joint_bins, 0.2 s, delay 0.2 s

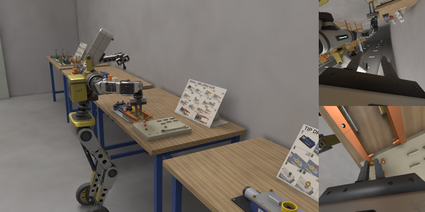R joints 113 71 -119 135 -90 80 -19, 309 -257 949, 1 0 -100, 99 -16 1, 16. L joints 125 77 -114 100 4 80 74, 354 216 1244, -20 -98 -6, 88 -21 43, 56. Torso joints 418. Base. Camera -375 -2223 1664, 38 88 -30, 92 -39 0

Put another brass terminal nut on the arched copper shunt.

123 103 137 125 133 125 98 0 128 128 128 128 128 128 128 130 128 128 128 128
